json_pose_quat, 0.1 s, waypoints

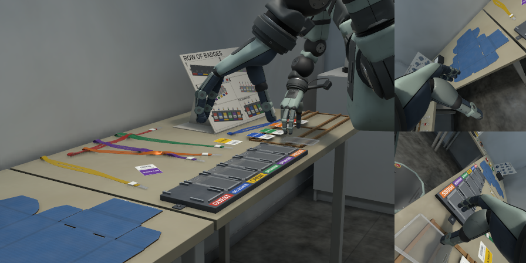R 260 -339 63, 0 0 -100, 35 94 0, 69, tips 12 -2 105, 20 80 106, 5 80 105, -9 34 56. L 327 457 271, 0 0 -100, -100 0 0, 81, tips 13 10 103, 18 -89 104, 3 -90 105, -11 -90 102. Base. Camera 231 1182 427, 20 -95 -24, -98 -21 -2
{"right": {"position": [0.260, -0.339, 0.063], "rotation": [0.001, -0.180, -0.984, -0.001], "gripper": 0.069, "thumb": [0.012, -0.002, 0.105], "index": [0.020, 0.080, 0.106], "middle": [0.005, 0.080, 0.105], "ring": [-0.009, 0.034, 0.056]}, "left": {"position": [0.327, 0.457, 0.271], "rotation": [0.001, 0.707, -0.707, 0.000], "gripper": 0.081, "thumb": [0.013, 0.010, 0.103], "index": [0.018, -0.089, 0.104], "middle": [0.003, -0.090, 0.105], "ring": [-0.011, -0.090, 0.102]}, "base": [0.000, 0.000, 0.000]}

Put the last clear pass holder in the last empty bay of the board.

{"right": {"position": [0.242, -0.379, 0.049], "rotation": [0.003, -0.180, -0.984, 0.000], "thumb": [0.013, -0.001, 0.105], "index": [0.020, 0.079, 0.105]}, "left": {"position": [0.327, 0.456, 0.271]}}
